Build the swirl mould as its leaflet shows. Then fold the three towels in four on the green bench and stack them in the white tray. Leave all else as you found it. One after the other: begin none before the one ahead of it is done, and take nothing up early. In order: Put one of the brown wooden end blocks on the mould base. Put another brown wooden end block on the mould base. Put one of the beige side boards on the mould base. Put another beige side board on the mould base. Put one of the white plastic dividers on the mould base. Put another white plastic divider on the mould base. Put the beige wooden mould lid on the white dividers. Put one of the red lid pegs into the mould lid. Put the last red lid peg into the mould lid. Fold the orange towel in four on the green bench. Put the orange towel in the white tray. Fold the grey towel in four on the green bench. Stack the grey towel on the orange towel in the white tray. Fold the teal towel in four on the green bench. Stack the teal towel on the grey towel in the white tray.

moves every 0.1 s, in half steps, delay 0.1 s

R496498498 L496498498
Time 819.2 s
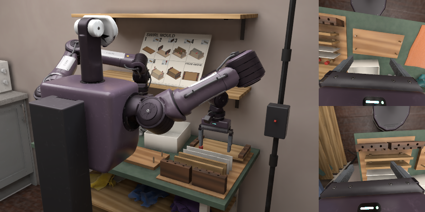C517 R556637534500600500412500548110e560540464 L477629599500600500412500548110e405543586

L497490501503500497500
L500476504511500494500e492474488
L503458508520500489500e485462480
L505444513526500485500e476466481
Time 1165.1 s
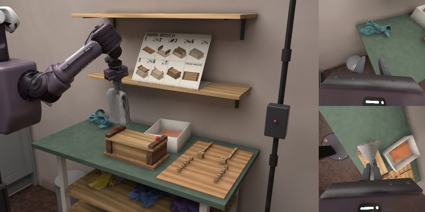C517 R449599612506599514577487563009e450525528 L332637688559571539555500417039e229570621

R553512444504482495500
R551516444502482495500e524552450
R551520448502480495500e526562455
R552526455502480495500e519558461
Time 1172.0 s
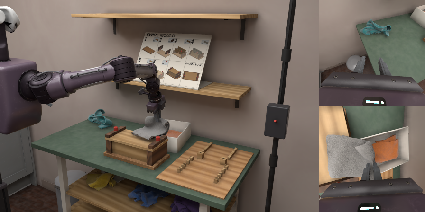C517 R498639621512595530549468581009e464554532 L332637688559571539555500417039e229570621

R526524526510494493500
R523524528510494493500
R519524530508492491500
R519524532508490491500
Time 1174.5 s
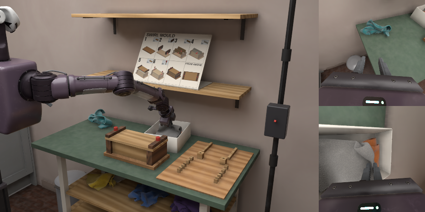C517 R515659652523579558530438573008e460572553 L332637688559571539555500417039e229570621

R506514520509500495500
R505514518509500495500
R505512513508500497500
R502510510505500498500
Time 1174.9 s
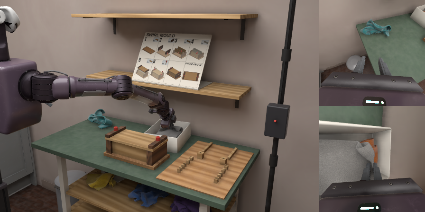C517 R517663657525574562527433569008e458578557 L332637688559571539555500417039e229570621

R499506506505500498500
R499502502
hold
hold
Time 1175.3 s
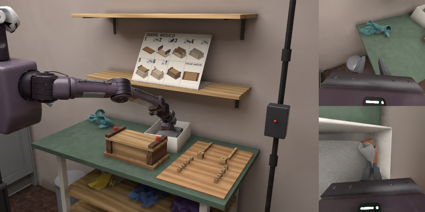C517 R517665659526572564527431567008e456581559 L332637688559571539555500417039e229570621

hold
hold
hold
R498496495
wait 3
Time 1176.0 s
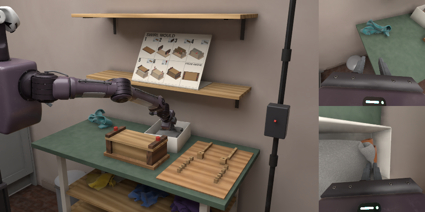C517 R517664659526572564527431567008e457581559 L332637688559571539555500417039e229570621

R500498504
R501500512503500499500
R501500512
R502500510503502499500
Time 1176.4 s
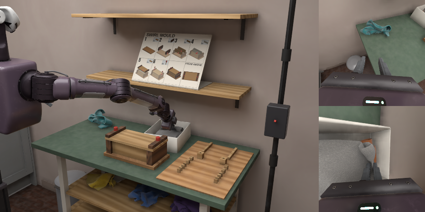C517 R518664660526572565527430566008e455582561 L332637687559571539555500417039e229570621

R502498505
R498498499503500499500
hold
hold
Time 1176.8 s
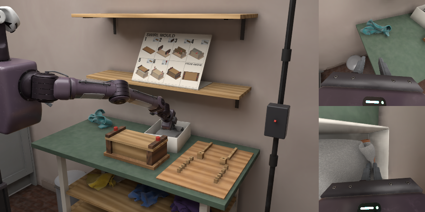C517 R518665662527571565527429565008e454584563 L332637688559571539555500417039e229570621

hold
R497498497500500500514
R497496497500498500518
R498494499
R500494500500500500522
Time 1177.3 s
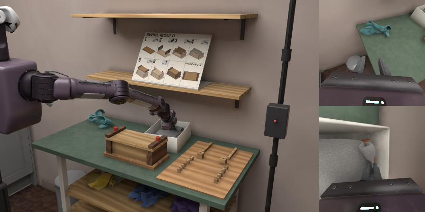C517 R518665662526571565527429566008e454584563 L332637688559571539555500417039e229570621

R501494503503500499500
R502490505
R501488507505500498500
R500486509
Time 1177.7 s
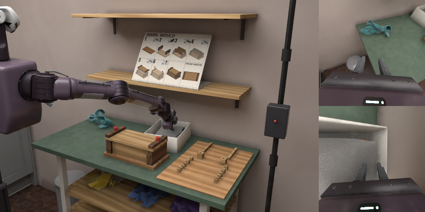C517 R519664663526570566526429565030e453584564 L332637688559571539555500417039e229570621

R502484505505500498500
R501480507508500497500
R504476502508500497500
R498472499509500495500
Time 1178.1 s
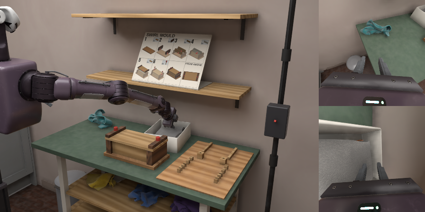C517 R520661666527567569525426562030e453585564 L332637688559571539555500417039e229570621

R497470492511500496500
R493468486510500498500
R488468477503500499500
R482472470497500501500
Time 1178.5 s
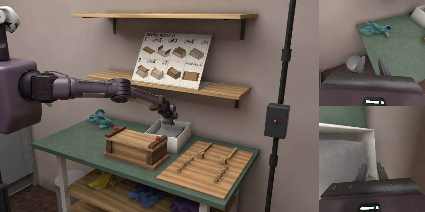C517 R520656666529561573523421557030e457580557 L332637688559571539555500417039e229570621

R478474460492500503500
R473476451489500504500
R468478444486500507500
R466482444483500508500
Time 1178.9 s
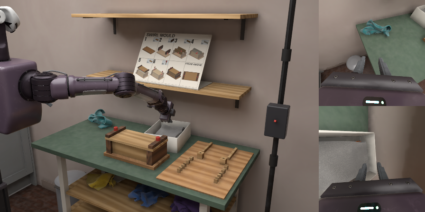C517 R516649659529564571524423559030e462571546 L332637688559571539555500417039e229570621

R470484454486502507500
R476486465490504509500
R473484466489504510500
R467478461486506511500
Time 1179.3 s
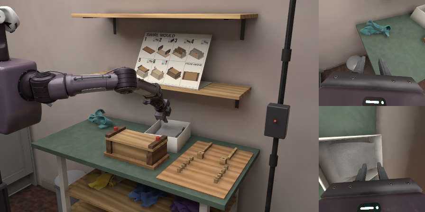C517 R509645647526573563529432567030e464565538 L332637687559571539555500417039e229570621

R463476460484508512500
R465476461484508512500
R467478466486506511500
R471480472489506510500
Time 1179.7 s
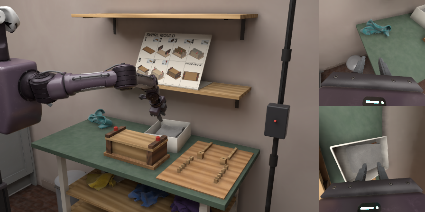C517 R501641639522582554539442572030e465561533 L332637687559571539555500417039e229570621

R478486480490506509500
R487490485493504506500
R491494492
hold
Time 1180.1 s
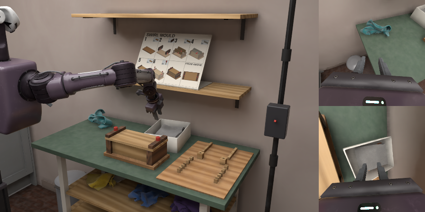C517 R497638635519586547545450574030e464558531 L332637687559571539555500417039e229570621

hold
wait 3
R498500499
hold
hold
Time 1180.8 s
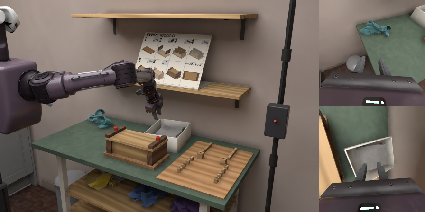C517 R496637634519587547545450574030e464558531 L332637687559571539555500417039e229570621

hold
R487490490500500504503e498490499 L514500497499498502503
R473478482501500507500 L532504497496496505504
R460468476502500510500 L550508496494494508500
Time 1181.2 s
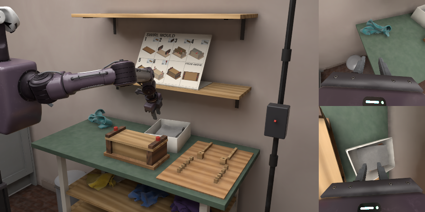C517 R494636633517587547546451574030e464557530 L334637687558572539556500417039e230570622

R449464471503500514504 L563510495493492510500
R443464471504500517500 L568514495492492509500
R440468474505502518500 L565516496492492509504
R439474480506500520500 L564516498493492510500
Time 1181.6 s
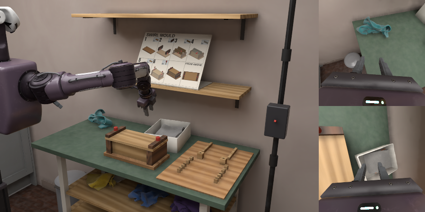C517 R485629628509587549551454573035e464557521 L347640687551577538560499420043e242564636

R438476486506498522500 L564518498493492510500
R439482489507496523500 L564518499493490510500
R441484494510496522503 L563520501493490510503
R443486497510496522500 L563522501492492509500
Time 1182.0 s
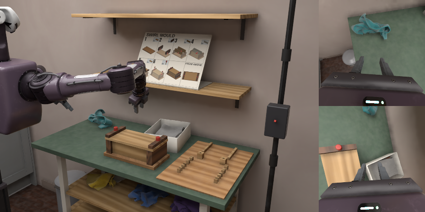C517 R470624625493584554558459571035e464559514 L363645687541584536566500425050e262561648

R442486498511496525504 L560522502492492508500e596500525
R439488499511496525500 L559526504494494508500e591502516
R438490501510496522505 L557528503495494507500e589510511
R440494502510496522500 L557530505494494504500
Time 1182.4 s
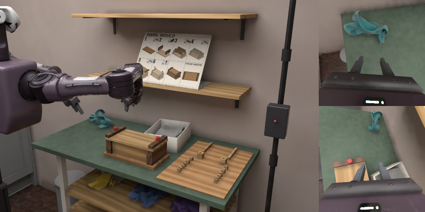C517 R459622625479578559562464570039e463562508 L376650688534588533570500428050e283561654

R439494504509496524500 L556532507494494504504
R441498505505496524500 L553534508495494507500
R441500505500494524503 L551534509496494505500
R438500506500494524500 L546532509496494505500
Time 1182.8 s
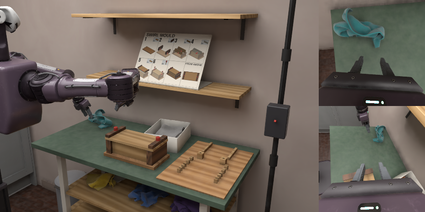C517 R445621626462568562566473570043e463565506 L391659690528591530574500432052e301565654

R440500508501494522500 L538528508496496505500
R445502506499494522500 L526520505
R452502505500494520500 L516514503500498500500
R463500505501496513500 L506506501500498500500
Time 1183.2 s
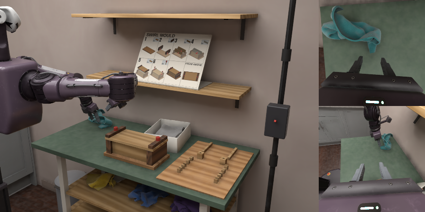C517 R434622627449562560567484573043e463565509 L398664692525593528575500434054e315570651

R475500502500498509500
R485500500
hold
hold
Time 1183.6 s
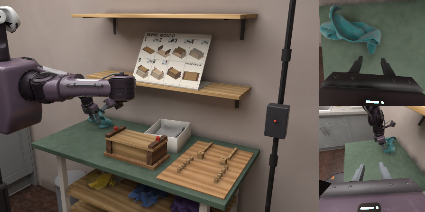C517 R428623628443558559566489574043e464566510 L400665692524593529576500435054e317571650

hold
hold
hold
L494498499
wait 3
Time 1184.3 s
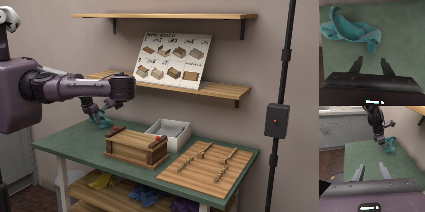C517 R428623628444558559566489574043e464566510 L399665692524593529576500435054e316571651

L495502507495498496500
L494506513492496492494
L494512519489494486500
L497516521486492483489
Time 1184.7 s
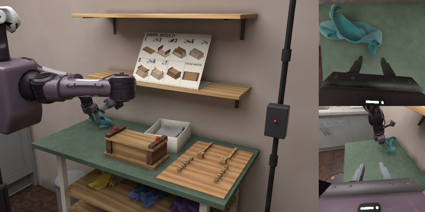C517 R428623628444558559566489574043e464566510 L399666694526593526577496436054e315572651

L498518519485492485500
L500518515485492485500
L504524511487494485500
L508526508490496489500
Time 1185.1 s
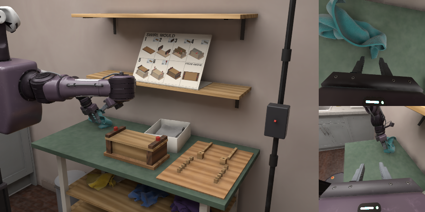C517 R428623628444558559566489574043e464566510 L399671698536592517579480443043e313578651

L510524502491496492500
L511520500493496495500
L507516499495498498500
L504510495
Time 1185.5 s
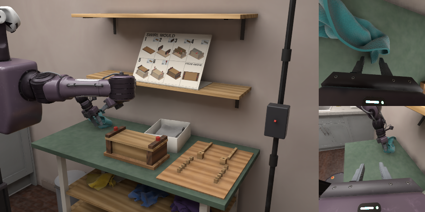C517 R428623628444558559566489574043e464566510 L402676700542590512579471447043e317584649

hold
hold
hold
L496498498
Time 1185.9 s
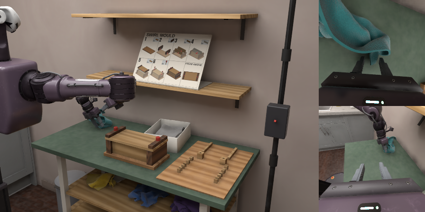C517 R428623628444558559566489574043e464566510 L403678700542590511579469447043e319585648

hold
L497500497
hold
L496500498
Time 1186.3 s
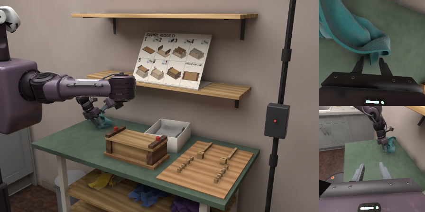C517 R428623628444558559566489574043e464566510 L403678700542590511579469447043e319585648

L496500498501500498495
L495502496
hold
L497500497
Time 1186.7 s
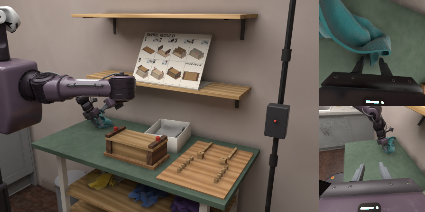C517 R428623628444558559566489574043e464566510 L403679700543590511579469447041e319585648

L499500497500500500496
L499502497
L500502496500500500495
hold
